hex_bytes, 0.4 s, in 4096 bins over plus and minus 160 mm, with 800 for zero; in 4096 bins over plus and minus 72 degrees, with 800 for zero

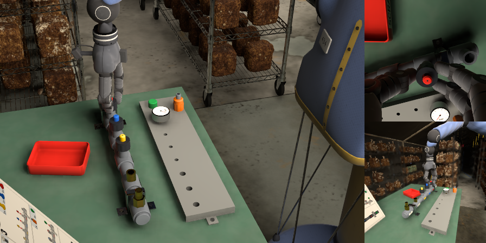R -182 777 1186, -1 100 0, 7 0 100, 24, tips 0 -23 175, 15 23 177, -15 23 177. Camera 862, 0 58 82, 100 -1 0

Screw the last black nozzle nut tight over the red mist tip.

82080680C7F5805CB3F05800800800800800800800800800
